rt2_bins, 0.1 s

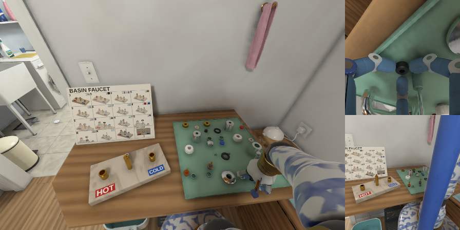R 240 -229 16, 19 -16 -97, 96 26 15, 22, tips 0 -19 133, 16 10 132, -17 9 133. Base. Camera 25 139 570, 77 -11 -62, -14 -99 0

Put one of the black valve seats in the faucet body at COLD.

0 128 128 128 128 128 128 233 128 129 128 127 127 128 129 128 128 128 128 128
